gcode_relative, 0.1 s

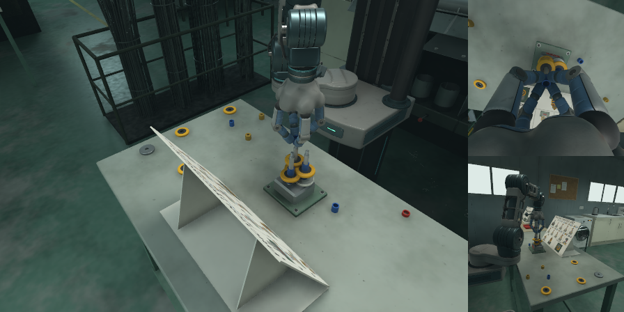R 431 178 1029, 0 0 -100, 50 87 0, 13, tips 0 -15 157, 16 0 156, 0 16 157, -16 0 157. Base. Camera 894 598 1503, -41 -64 -65, -80 59 -6

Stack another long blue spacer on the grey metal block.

G91 G1 X-0.5 Y0.2 Z-3.9 A0.0 B0.0 C0.0 S0.0
